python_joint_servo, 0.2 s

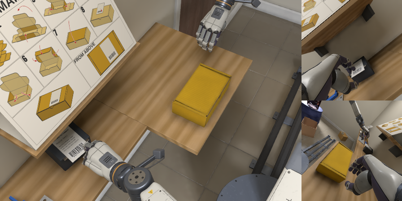R joints 27 48 -38 97 96 -69 -67, 465 -190 963, 1 17 -98, 2 98 17, 30, tips 15 25 124, 22 70 125, 4 70 125, -12 70 122, -27 72 109. L joints -1 64 -28 98 -30 -10 92, 551 392 945, 51 -10 -85, -84 14 -52, 30, tips 15 -25 124, 24 -69 125, 6 -70 125, -10 -40 66, -22 -39 59. Torso joints 843. Base. Camera 176 699 1809, 32 -52 -79, -85 -53 0
right.servo_j([0.469, 0.845, -0.656, 1.696, 1.673, -1.204, -1.170])
right.gripper.move(0.030)
right.move_thumb(0.015, 0.025, 0.124)
right.move_index(0.022, 0.070, 0.125)
right.move_middle(0.004, 0.070, 0.125)
right.move_ring(-0.012, 0.070, 0.122)
right.move_little(-0.027, 0.072, 0.109)
left.servo_j([-0.015, 1.118, -0.484, 1.706, -0.517, -0.166, 1.608])
left.gripper.move(0.030)
left.move_thumb(0.015, -0.025, 0.124)
left.move_index(0.024, -0.069, 0.125)
left.move_middle(0.006, -0.070, 0.125)
left.move_ring(-0.010, -0.040, 0.066)
left.move_little(-0.022, -0.039, 0.059)
torso.move(0.843)
base.move(0.000, 0.000, 0.000)

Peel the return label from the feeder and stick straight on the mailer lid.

right.servo_j([0.468, 0.847, -0.655, 1.697, 1.674, -1.204, -1.171])
left.servo_j([-0.027, 1.102, -0.451, 1.684, -0.538, -0.137, 1.605])
left.move_index(0.024, -0.069, 0.126)
left.move_little(-0.021, -0.039, 0.059)
